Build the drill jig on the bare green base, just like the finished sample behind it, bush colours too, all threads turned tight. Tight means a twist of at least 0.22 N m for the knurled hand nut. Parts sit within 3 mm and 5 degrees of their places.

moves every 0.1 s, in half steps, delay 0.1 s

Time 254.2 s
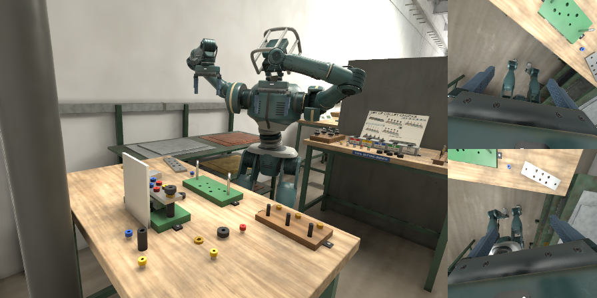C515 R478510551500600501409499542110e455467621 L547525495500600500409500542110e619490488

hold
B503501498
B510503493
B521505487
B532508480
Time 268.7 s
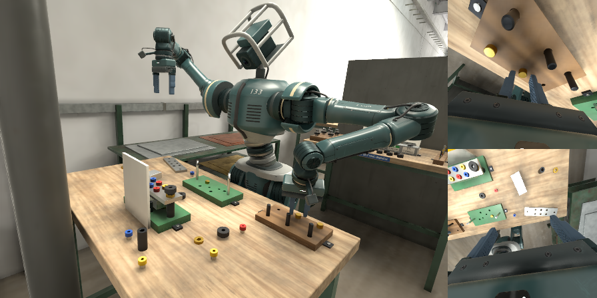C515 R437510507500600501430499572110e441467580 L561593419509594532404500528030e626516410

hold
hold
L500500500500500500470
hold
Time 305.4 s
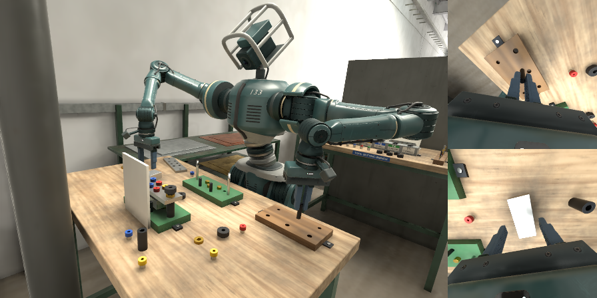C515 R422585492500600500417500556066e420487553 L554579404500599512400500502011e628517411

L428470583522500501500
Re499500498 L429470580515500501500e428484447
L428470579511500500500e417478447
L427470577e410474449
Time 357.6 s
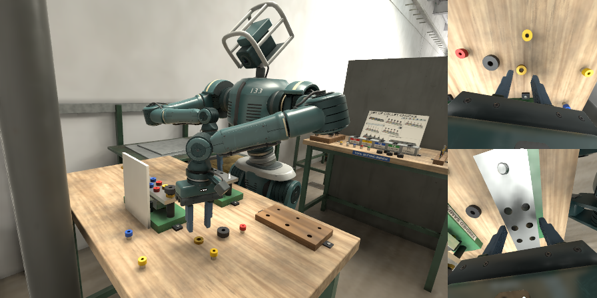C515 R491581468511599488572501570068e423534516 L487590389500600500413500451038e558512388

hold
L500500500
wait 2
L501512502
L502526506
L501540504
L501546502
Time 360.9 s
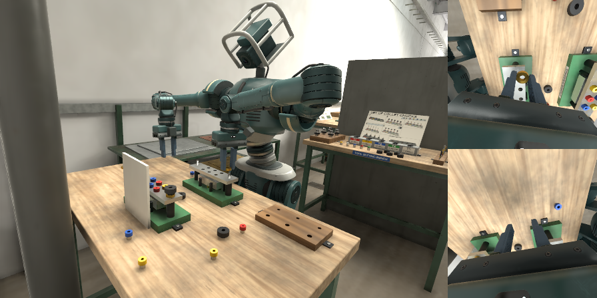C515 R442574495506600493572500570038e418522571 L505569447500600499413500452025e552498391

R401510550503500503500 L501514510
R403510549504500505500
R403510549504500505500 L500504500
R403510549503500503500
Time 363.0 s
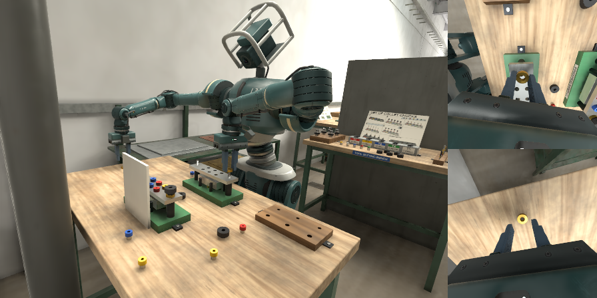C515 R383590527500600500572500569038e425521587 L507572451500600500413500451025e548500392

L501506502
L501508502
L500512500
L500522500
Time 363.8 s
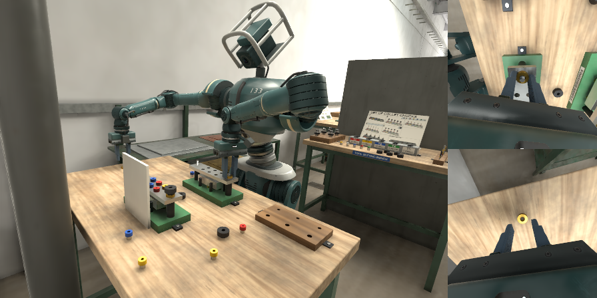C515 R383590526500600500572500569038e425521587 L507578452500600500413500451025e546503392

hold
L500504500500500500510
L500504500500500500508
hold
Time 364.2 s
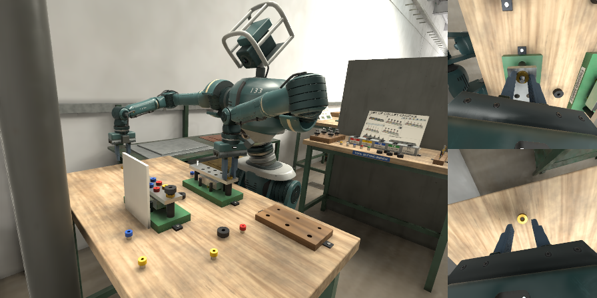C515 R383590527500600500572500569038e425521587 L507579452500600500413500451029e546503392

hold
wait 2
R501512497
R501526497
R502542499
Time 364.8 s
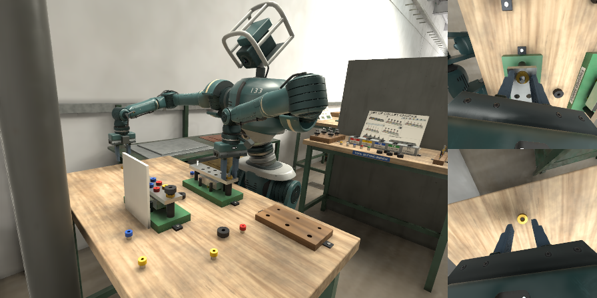C515 R383591526500600500572500570038e425521587 L507579452500600500413500452033e546503392

R501548502
R500538500
R500520500
hold
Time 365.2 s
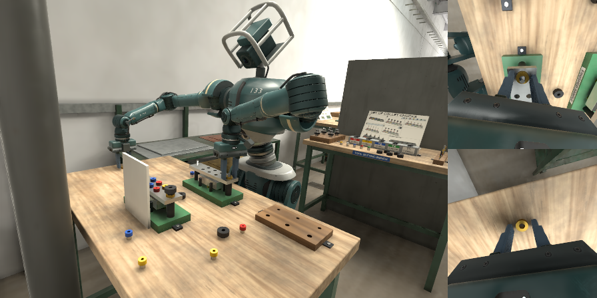C515 R383600526500600500572500569038e425523585 L507579452500600500413500452032e546503392

R498502501
R498500501500500500462
hold
R500500500
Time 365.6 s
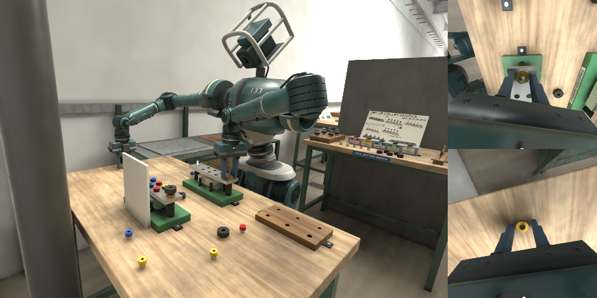C515 R383600526500600500572500569032e425524585 L507579452500600500413500452032e546503392

hold
hold
hold
R518478491 L500478500
R540456482 L499460492500500500513
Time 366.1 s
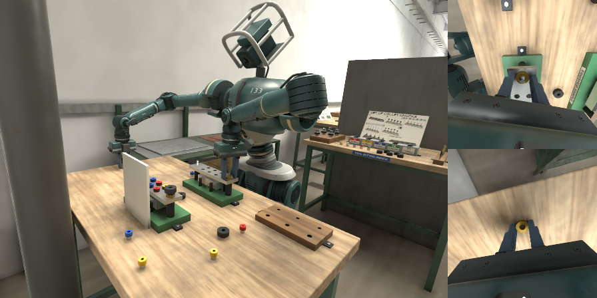C515 R383600526500600500572500569025e425524585 L507579452500600500413500452033e546503392

R568448470 L498464458500500500500
R588456462 L496482423500498500500
R599464456 L494502400500486500500
R599466456 L494512394500470500500
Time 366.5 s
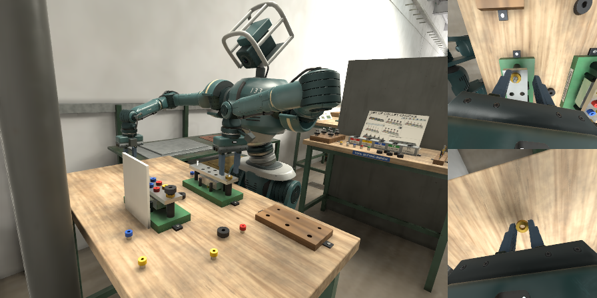C515 R396591521499600500572500569025e426521588 L506573444500600500413500451046e555500390

R600468458 L496518398499450498500
R602468458499500498500e489496481 L494520400499436498500e547510496
R601466456e483496470 L493520403500428500500e540506499
R601466456 L493518403498426501500
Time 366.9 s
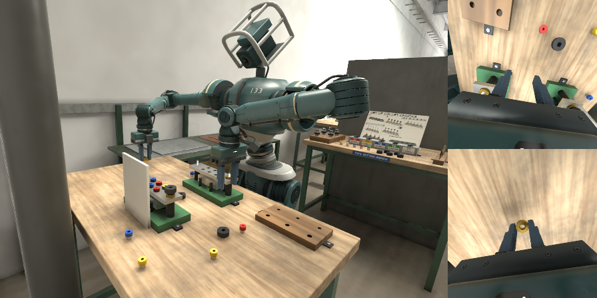C515 R416584512499600500572500569025e425521586 L505576422501600501433501426046e569504388

R602468458 L496522404498428501500
R599468456499500498500 L495526408498430501500
R599468456 L497536431498444501500
R600468458 L497540456500460500500
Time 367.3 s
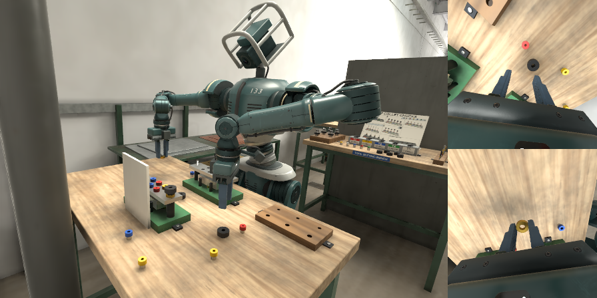C515 R437577502499600500572501570025e420522575 L503580402500600501480501402046e574506387

R600468458 L499532479500480500500
R600468458 L498518494
R602470458e492494376 L498508501498500501500
R598476459501500497500
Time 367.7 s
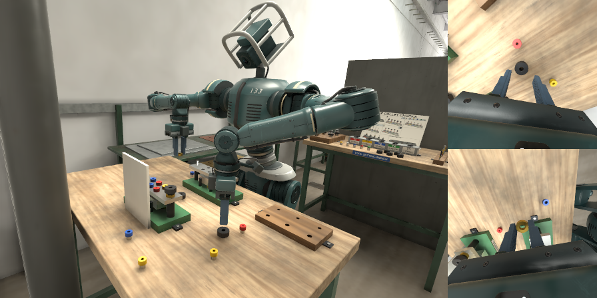C515 R458570493499600500572501570025e415523554 L503587396500600501498501400046e574509387

R578496468
R552516479
R526522489
R508516497 L500500500
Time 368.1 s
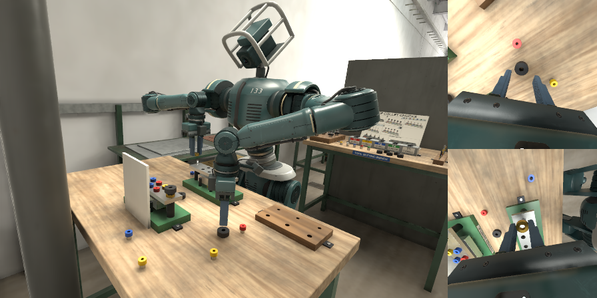C515 R474569486499600501572500570025e416524533 L503587396500600500498500400046e573509387

R500508500
R500504500
hold
hold
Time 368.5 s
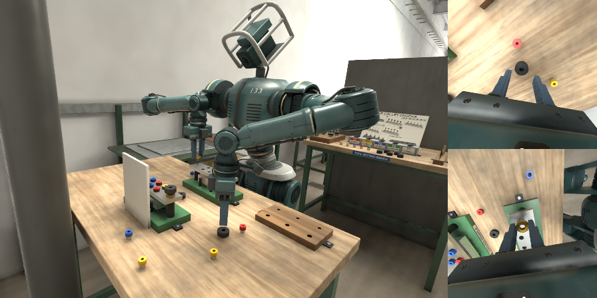C515 R475571486500600500572500570025e417525532 L503587396500600500498500400046e573509387

hold
R498508501499500503500
R499514503
R499514503
R498514501
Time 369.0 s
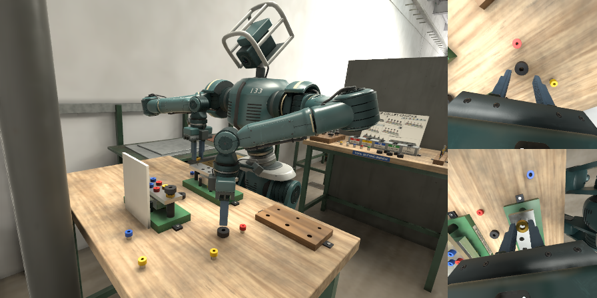C515 R475573486499600500572501570025e417526532 L503587396500600500498500400046e573509387

R500520500
R500528500
R500524500
R500514500
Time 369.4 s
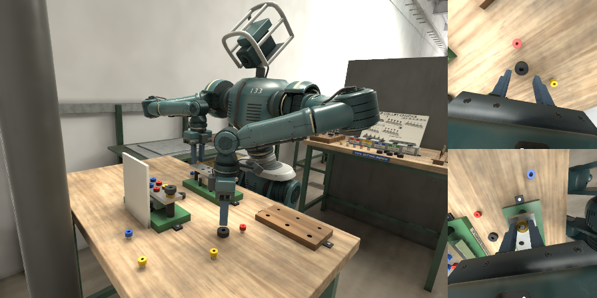C515 R475577486499600500572501570025e417528533 L503587396500600500498500400046e573509387

R500506500
hold
hold
R500506500500500500510
R500506500500500500508
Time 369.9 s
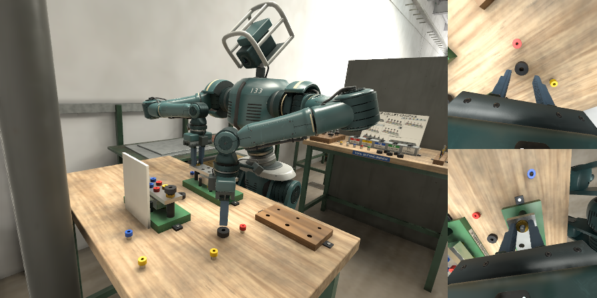C515 R475578486499600500572501569025e417529533 L503587396500600500498500400046e573509387

hold
hold
hold
hold
hold
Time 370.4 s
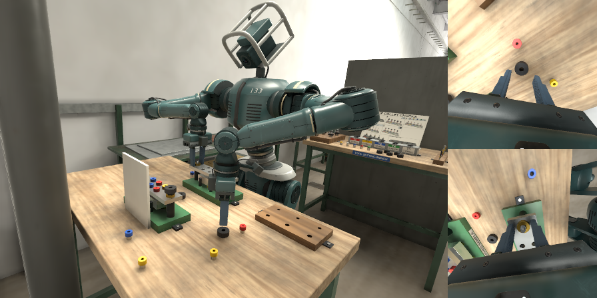C515 R475579486499600500572501569034e417529533 L503587396500600500498500400046e573509387

hold
hold
L501512502
L501526504
L501548504
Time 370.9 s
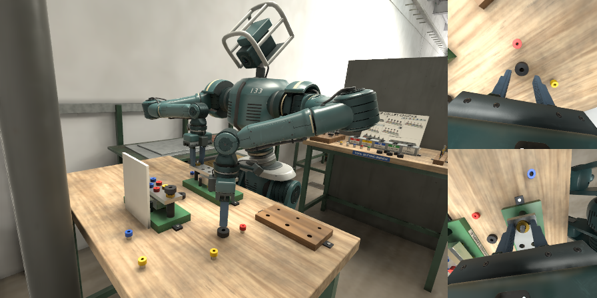C515 R475579486499600500572501569033e417529533 L503589396500600500498500400046e573510387

L501560502
L500546500e489514500
L500522500e491504499
hold
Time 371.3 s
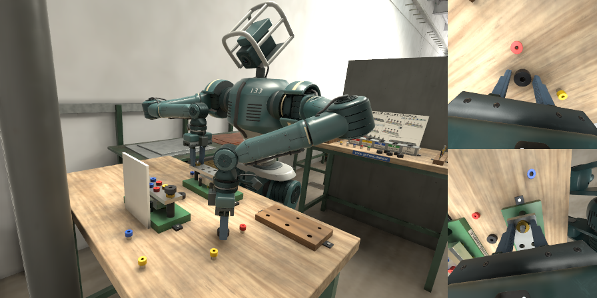C515 R475579486499600500572501569033e417529533 L503599397500600500498500400046e571514387

L500502500
hold
L500500500500500500460
L500500500500500500460
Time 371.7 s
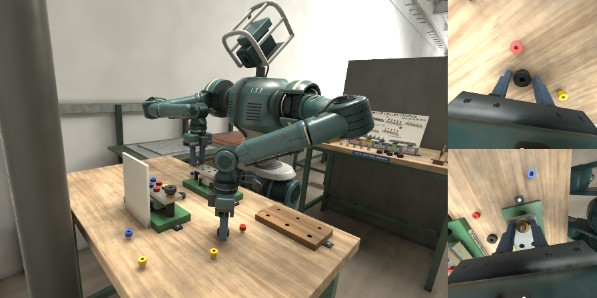C515 R475579486499600500572501569033e417529533 L503599397500600500498500400046e571514387

L500500500500500500460
L500500500500500500467
hold
hold
R500480500 L501476515500488500500
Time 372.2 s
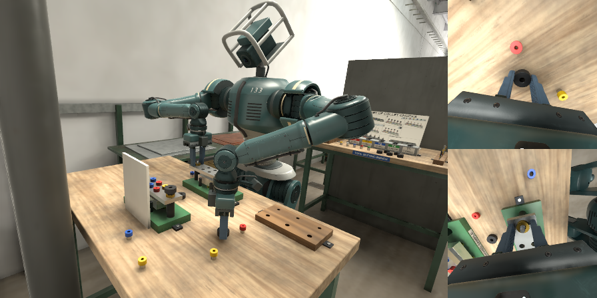C515 R475579486499600500572501569033e417529533 L503599397500600500498500400032e571514387

R495458504500500500513 L501452532500476500500
R476450517 L502440554500466500500
R453458534 L503444575500458500500
R435468544 L503446586500452500500
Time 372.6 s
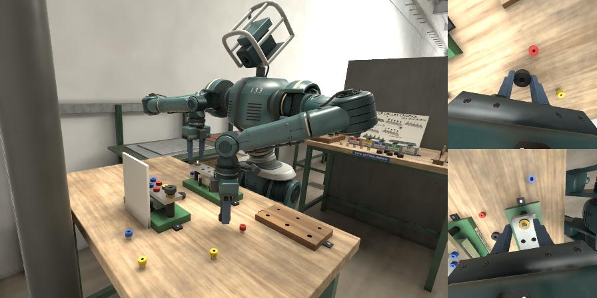C515 R472571488499600500572501569046e416525535 L504590405500600500517500401032e572511387

R426476549 L504448590501452497500e477472502
R424480550 L504448590502452499500e470468504
R423482553500500500500 L505450592500450500500
R423482553 L506450589500450500500
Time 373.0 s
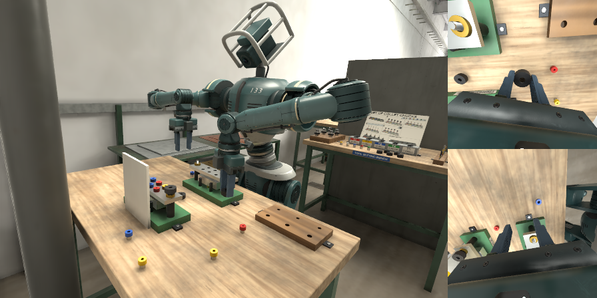C515 R457566499499600500572501570046e415521558 L505579424499600500550500413032e568505388

R427484551 L506450589502452499500
R439488543 L504454590502452499500
R454490531 L504460588501452497500
R474494516 L504482571501462497500
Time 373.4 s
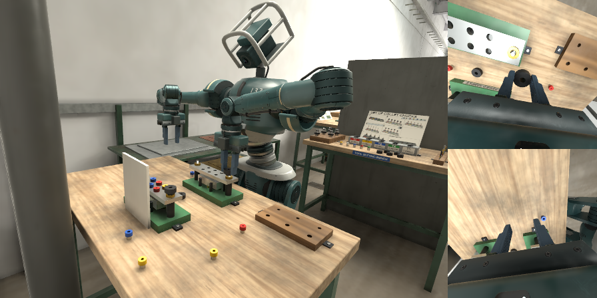C515 R443563509500600500572500570046e421518579 L506569443500600500576500436032e559499389

R491498505 L501506546502474499500e458490513
L502518523
R500500500500500500500 L500514506
L500508500
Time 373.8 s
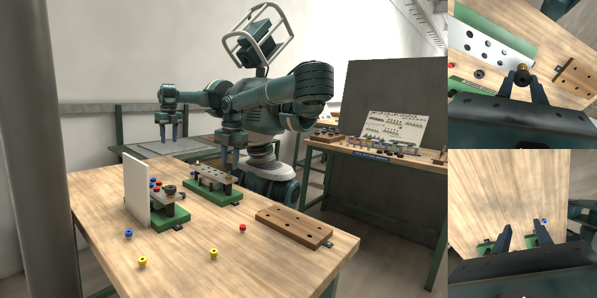C515 R441562510500600500572500570046e423517583 L507569451500600500586500448032e549496392

hold
L500502500
hold
hold
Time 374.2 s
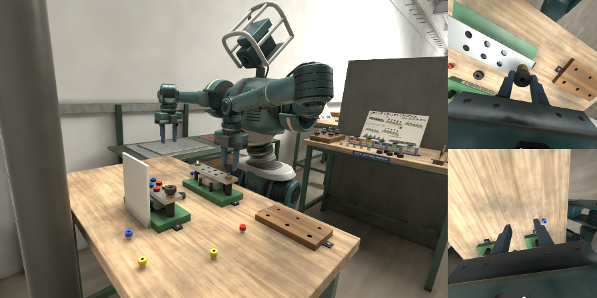C515 R441562510500600500572500570046e423517583 L507570451500600500586500448032e549497392

hold
L501504502
L501506504
L501508504
L501508502
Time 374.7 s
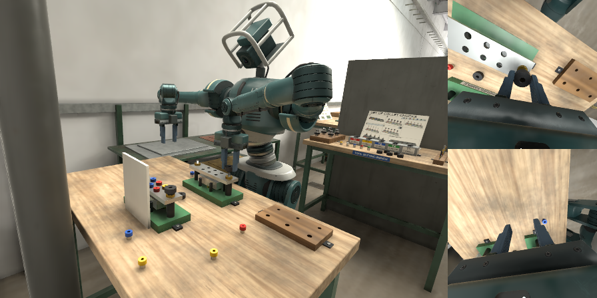C515 R441562510500600500572500570046e423517583 L507571452500600500586500448032e549498392

L500508500
L500510500
L500512500
L500512500
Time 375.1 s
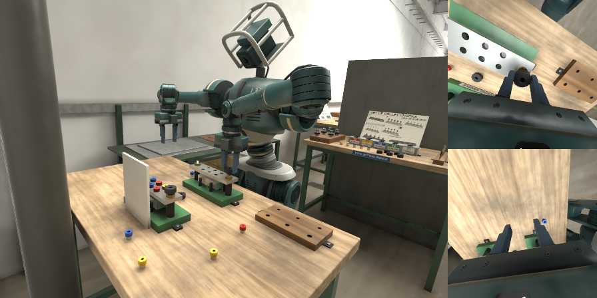C515 R441562510500600500572500570046e423517583 L507573452500600500586500448032e548499392

L500508500
hold
hold
L500506500500544500500
L500506500500590500500
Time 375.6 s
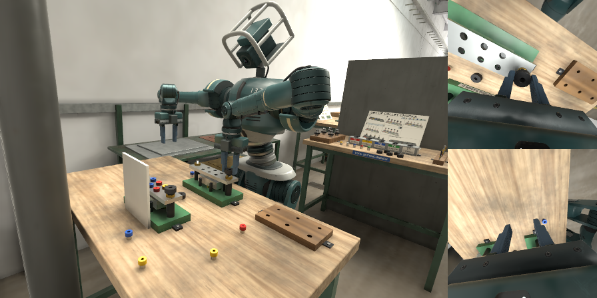C515 R441562510500600500572500570046e423517583 L507574452500600500586500448032e548499392

L500506500501614502500e500502500
L500506500501616502500
L500506500501616502500
L500506500501616502500
